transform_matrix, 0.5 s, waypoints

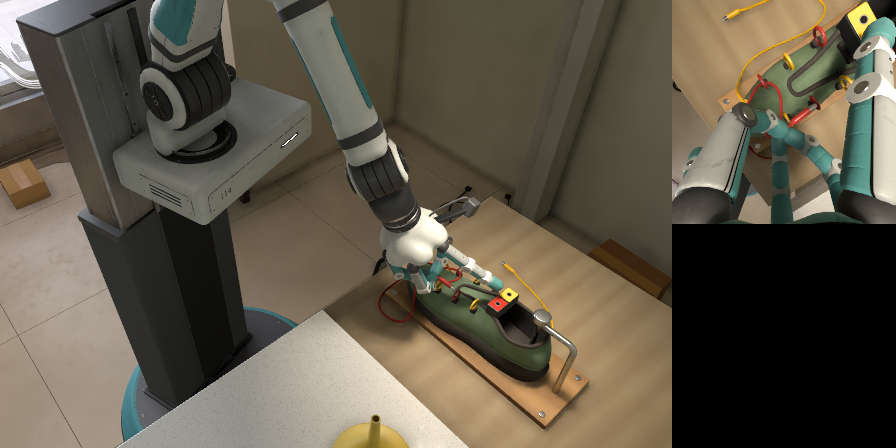R 523 36 99, 33 25 -91, -19 -93 -33, 0, tips 0 -7 135, 104 -34 137, 3 6 136, -8 2 137, -101 -33 138. Base. Camera 730 -590 825, -39 61 -69, 84 54 0
matrix: 0.925 -0.191 0.329 0.523 -0.281 -0.925 0.254 0.036 0.256 -0.327 -0.909 0.099; gripper: 0.000; thumb: 0.000 -0.007 0.135; index: 0.104 -0.034 0.137; middle: 0.003 0.006 0.136; ring: -0.008 0.002 0.137; little: -0.101 -0.033 0.138
base: 0.000 0.000 0.000

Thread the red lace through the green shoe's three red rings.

matrix: 0.863 -0.411 0.293 0.523 -0.472 -0.864 0.176 0.043 0.181 -0.290 -0.940 0.107; thumb: 0.000 -0.002 0.132; index: 0.107 -0.034 0.135; middle: 0.001 0.001 0.133; ring: 0.000 0.001 0.134
base: 0.001 0.000 0.000
